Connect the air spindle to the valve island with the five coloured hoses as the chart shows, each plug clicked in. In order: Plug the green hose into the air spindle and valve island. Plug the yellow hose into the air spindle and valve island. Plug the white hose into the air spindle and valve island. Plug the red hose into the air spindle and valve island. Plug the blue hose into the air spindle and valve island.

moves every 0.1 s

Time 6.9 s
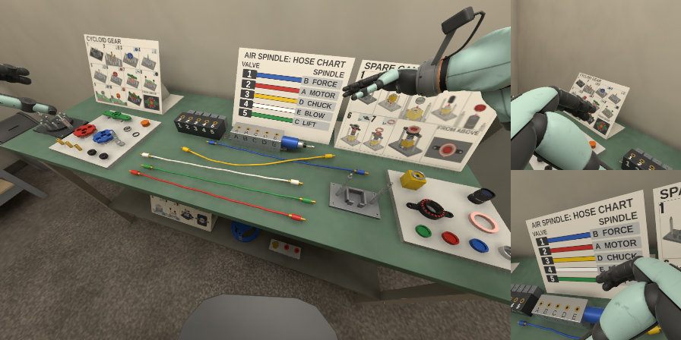C550 R555548345411545509525531592081t513490603i518589604m503590605e623558265 L418529311547553571573522435081t513510603i518411604m503411605e365556231

R500498499 L500498499
R500494498e501490498 L500495498e499493497
R500486497501500500500e504474492 L500487496501500500500e499482490
R501479496e503464490 L500479496e499472488
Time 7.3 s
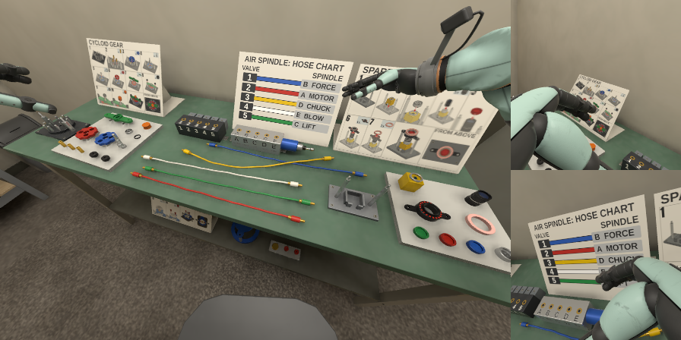C550 R555547346411545509525531592081t513490603i518589604m503590605e624556264 L418529312547552571573522435081t513510603i518411604m503411605e365556230

R501477497e500464492 L500478497e499469490
R500483499e499470495 L500482499e500472492
R500492501499500500500e499480498 L500491501499500500500e500482495
R501500502e499492500 L500499502
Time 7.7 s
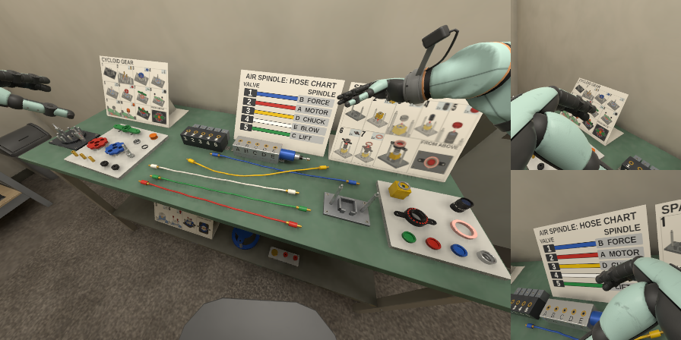C548 R555550351411545509525531592081t513490603i518589604m503590605e625551267 L418531317547553571573522435081t513510603i518411604m503411605e365553232

R501500502
hold
L501498498
hold
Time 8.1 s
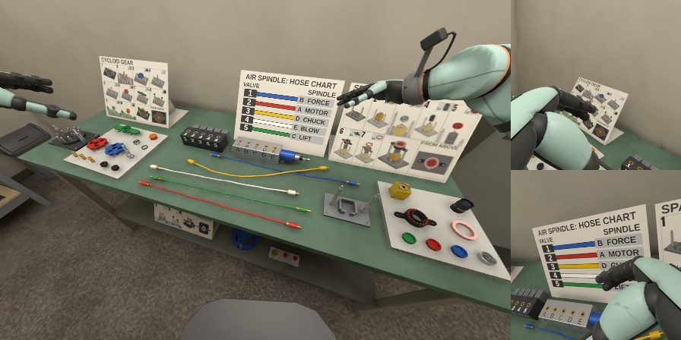C548 R555550351411545509525531592081t513490603i518589604m503590605e625550266 L418532317547553570573522435081t513510603i518411604m503411605e365553231

B500503498
B499513491
B499526481
B500539472
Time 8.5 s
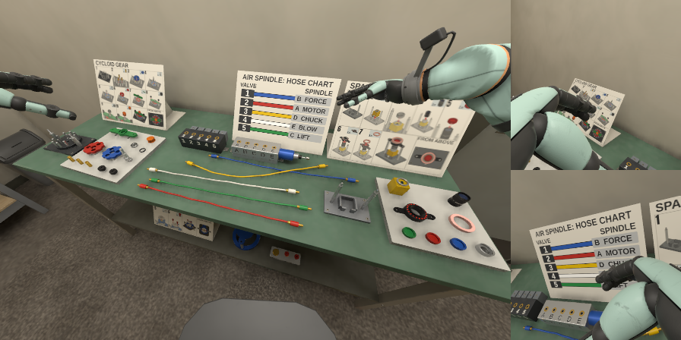C548 R554551351411544509524531592081t513490603i518589604m503590605e624550268 L418531317547553571573522435081t513510603i518411604m503411605e364553230

B500549465
B499556460
B499559458
B500559458
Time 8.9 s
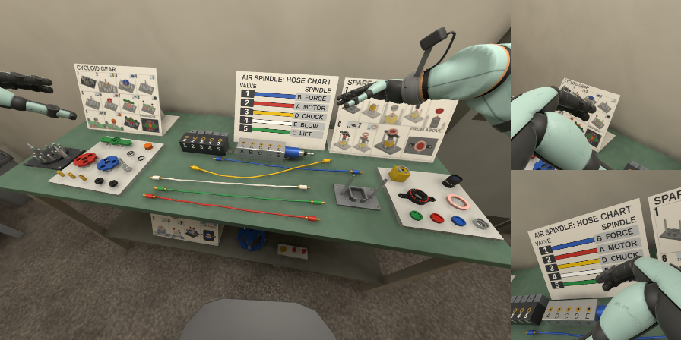C548 R555550351411545509525531592081t513490603i518589604m503590605e628551269 L419532317547553571573522435081t513510603i518411604m503411605e369553229

B500555461
B499548466
B499538473
B500526481
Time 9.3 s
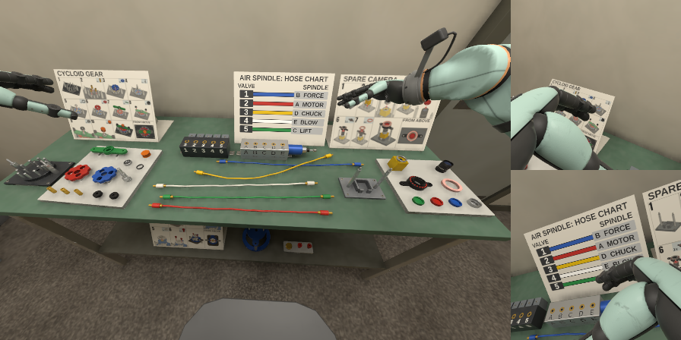C548 R556550351411545509525531592081t513490603i518589604m503590605e628551267 L419532317548553570573521435081t513510603i518411604m503411605e368552230

B500512491
hold
hold
hold
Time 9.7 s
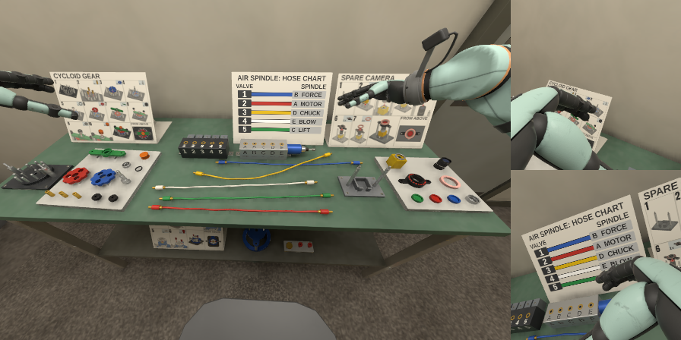C548 R556551351411545509525531592081t513490603i518589604m503590605e624551266 L419532317547553570573522435081t513510603i518411604m503411605e364552231

hold
hold
hold
hold
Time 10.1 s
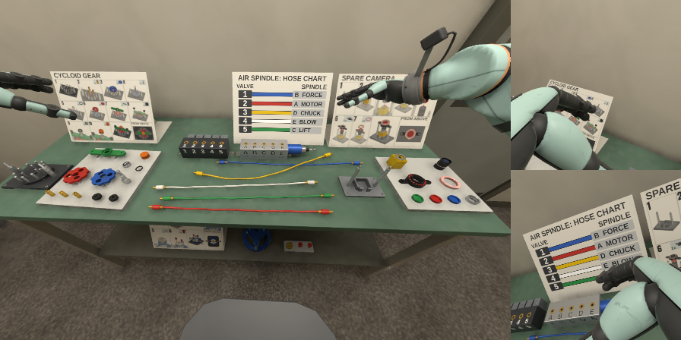C548 R555550351411545509525531592081t513490603i518589604m503590605e625550266 L419532317547553571573522435081t513510603i518411604m503411605e365553231

hold
hold
hold
L499501499500500501500
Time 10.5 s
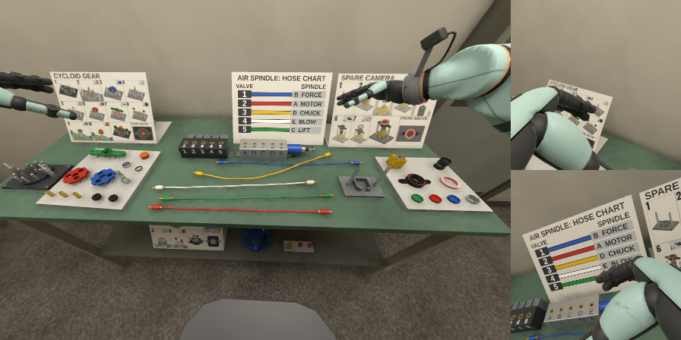C548 R555550351411545509525531592081t513490603i518589604m503590605e625550266 L418532317547553571573522435081t513510603i518411604m503411605e365553231

L497506502498500503500e499502503
Re500501500 L494514506495500506500e500507508
L493524511492501509500e501512511
L493533514488503513500e502514516
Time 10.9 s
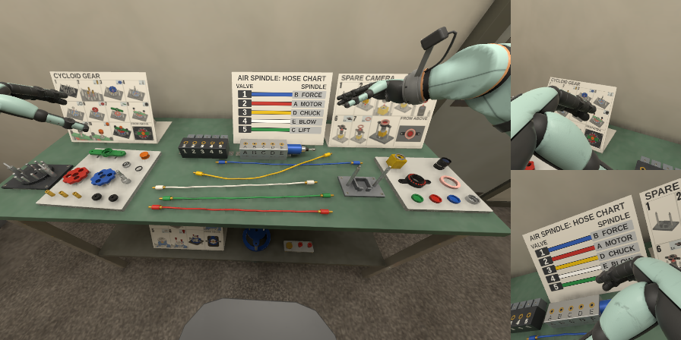C548 R555550351411545509525531592081t513490603i518589604m503590605e625550266 L416541321541565564569523432081t513510603i518411604m503411605e365556234

L495540515486504517500e502516519
L499546515484507520500e504517523
L504549515482511523500e507517529
L508550514481514525500e509516532
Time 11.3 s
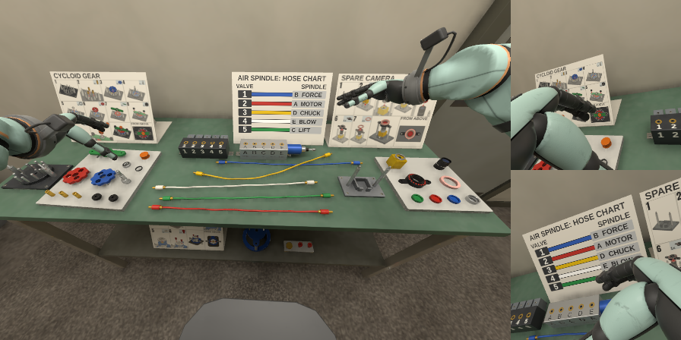C548 R555550351411545509525531592081t513490603i518589604m503590605e625550266 L415561327526586544555524420081t513510603i518411604m503411605e367564244

L513548511482516526500e510513532
L516544508483518526500e511510531
L516538506484518525500e511507530
L514531504486518523500e512505527
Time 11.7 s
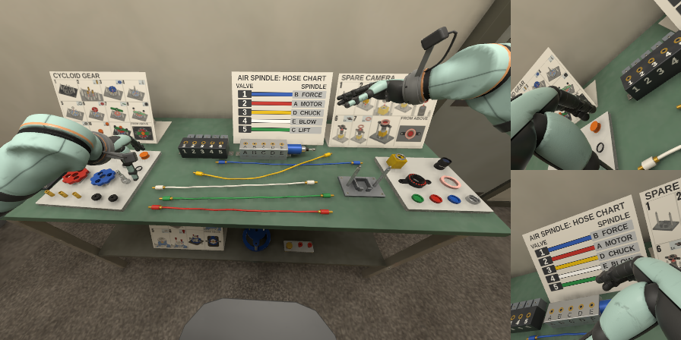C548 R555550351411545509525531592081t513490603i518589604m503590605e625550266 L421583331492599513519514403081t513510603i518411604m503411605e372568258

L512523502489516519500e512504523
L509515501492512514500e509502517
L506509500495507509500e506501512
L503503499498503504500
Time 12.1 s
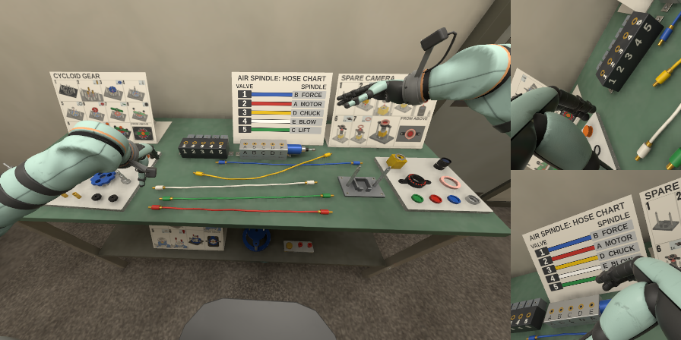C548 R555550351411545509525531592081t513490603i518589604m503590605e625550265 L424590331474596505501505400081t513510603i518411604m503411605e375569265

hold
hold
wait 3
L500498499
L499497498
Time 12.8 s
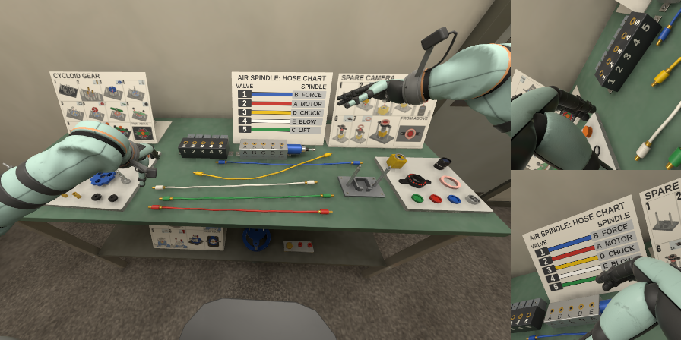C548 R555550351411545509525531592081t513490603i518589604m503590605e625550266 L424590331474596505501505400081t513510603i518411604m503411605e376569266

hold
hold
L500499499
R499498499500500501500
R495496498499500504500
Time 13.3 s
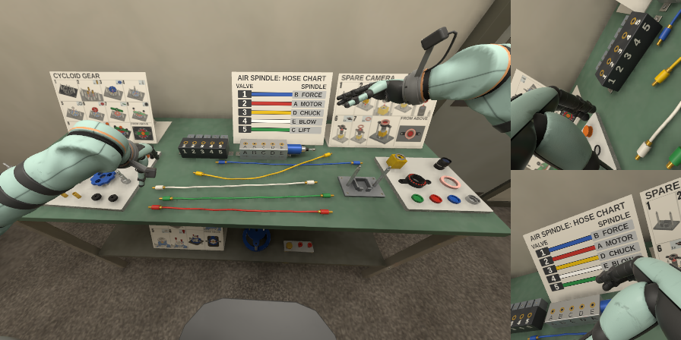C548 R555550351410544509524532592081t513490603i518589604m503590605e625550266 L424590331474596505501505400081t513510603i518411604m503411605e375568265

R490491497498501510500e499501502
R484485496495502517500e499499502
R479480495492502524500e498500503
R475475494490502531500e498502503
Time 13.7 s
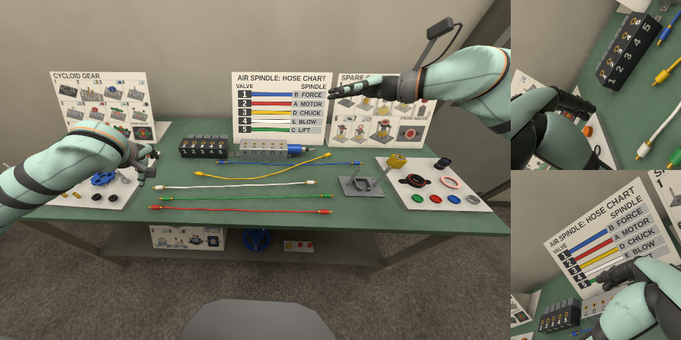C548 R546542350402516508515546587081t513490603i518589604m503590605e624550266 L424590331474596505501505400081t513510603i518411604m503411605e375568265

R475470494486503538500e497502505
R478466495480503544500e497502505
R484463497474503549500e498502503
R491463501469503554500e496503506
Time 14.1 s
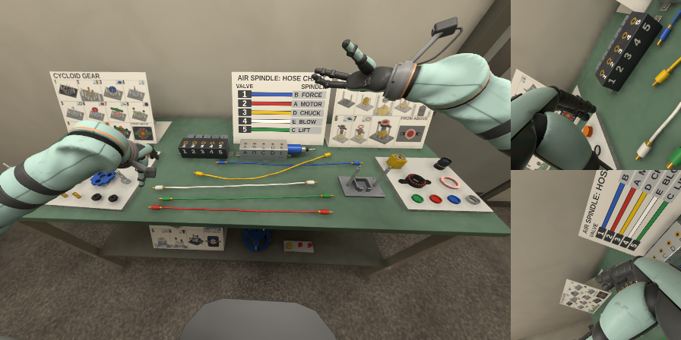C548 R538526349414454519476571566081t513490603i518589604m503590605e624551267 L424590331474596505501505400081t513510603i518411604m503411605e375568265

R498466506464503558500e496504506
R507475512458502561500e496504506
R514488516454502563500e496503506
R519505520451503564500e496504506
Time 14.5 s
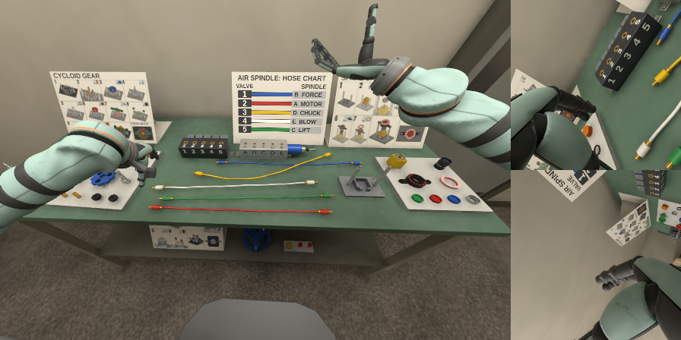C548 R544517357478428566416548524081t513490603i518589604m503590605e622551269 L424590331474597505501505400081t513510603i518411604m503411605e376568265

R521520521450505564500e496503506
R521536517450508562500e495502506
R518551511450511560500e495501506
R514560502452515556500e496500506
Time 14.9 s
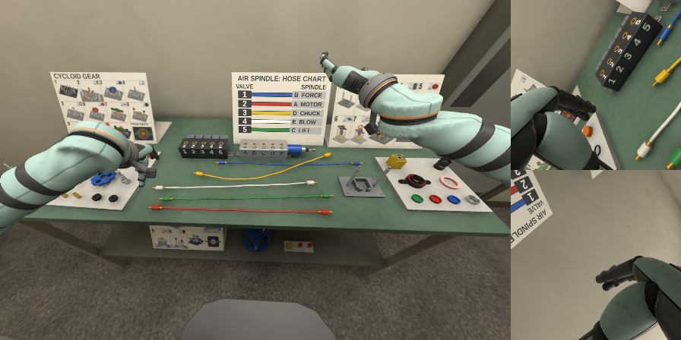C548 R554538365529502596407475528081t513490603i518589604m503590605e621552271 L424590331474596505501505400081t513510603i518411604m503411605e376569265

R511565492455519550500e496500506
R508565482458522543500e497500505
R506560473462524536500e496499505
R505554468466525529500e496500505
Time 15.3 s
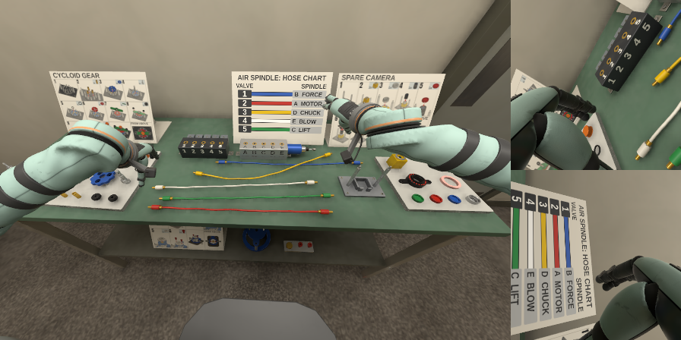C548 R558569355532573561449459576081t513490603i518589604m503590605e620552273 L424590331474597505501505400081t513510603i518411604m503411605e376569265

R505546465470525522500e495500506
R504537465474523515500e496500506
R504529468479520510500
R504521472483517507500
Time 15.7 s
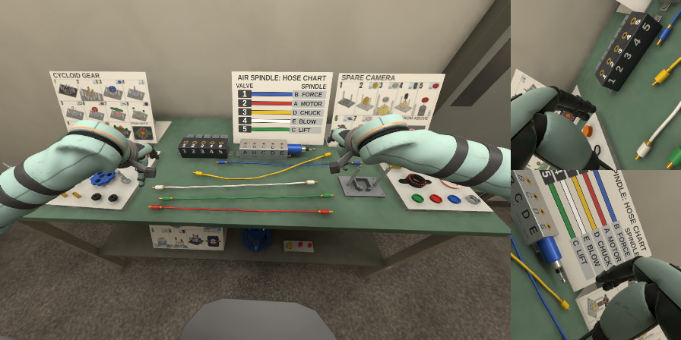C548 R560585340527594521485483597081t513490603i518589604m503590605e619552274 L424590331474597505501505400081t513510603i518411604m503411605e376569265

R504515477487514504500
R503510482491510502500e497501503
R502506488494506501500e498503502
hold
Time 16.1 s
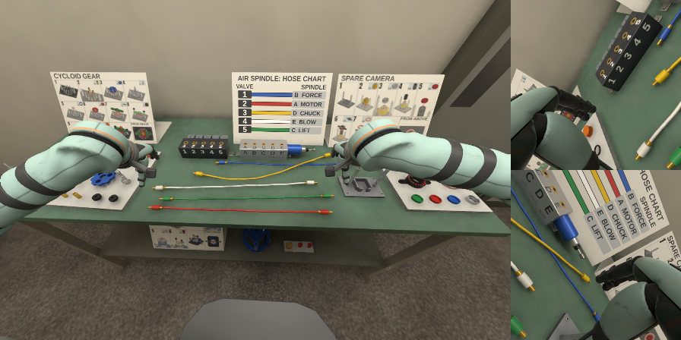C548 R561590333526597506498495600081t513490603i518589604m503590605e618553275 L424590331474596505501505400081t513510603i518411604m503411605e376569266

R501499498
hold
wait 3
R500498498
R500497498
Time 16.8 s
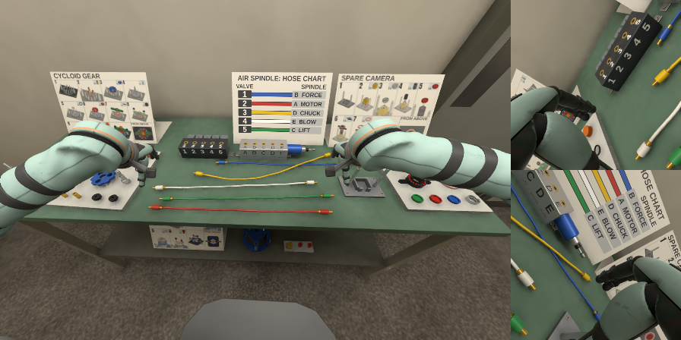C548 R561590333526596506498495600081t513490603i518589604m503590605e618552275 L424590331474597505501505400081t513510603i518411604m503411605e376569265

hold
hold
hold
R500506499t500505501i500495501m500494500 L501506499t500495501i500505501m500506500
R500514499t500511501i500489501m500489500 L501514499t500489501i500511501m500511500
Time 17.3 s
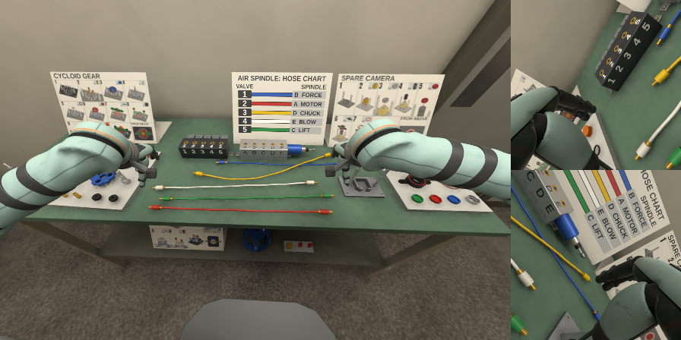C548 R561591333526596505498495600081t513491604i518588605m503588605e618553275 L424591331474596505501505400081t513509604i518412605m503412605e376570265

R500521499t500511501i500488501m500488500 L500520499t500489501i500512501m500512500
R500526499t500512500i500489500m500488500 L500525499t500488500i500511500m500512500
R501529499t500511500i500489500m500488500 L501529499t500489500i500511500m500512500
R500530498t500512500i500489500m500488500 L501530498t500489500i500511500m500512500
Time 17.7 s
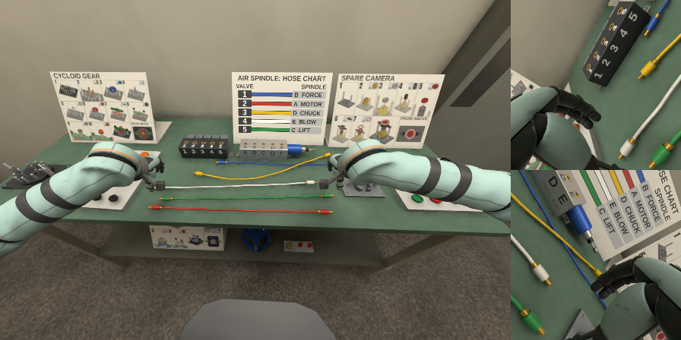C548 R561603333526596505499495600055t513505605i518572606m503573605e618560275 L424603331474597504501505400054t513495605i518428606m503427605e377577262

R500528498t500512500i500489500m500488500 L501528498t500488500i500511500m500512500
R500524499500501500500t500511500i500493500m500493500 L501524499501501500500t500489500i500505500m500505500
R500519499t500509499i500494499m500497499 L500518499t500497500i500506500m500505500
R500513499t500499500i500497500m500498500 L500513499t500497500m500504500
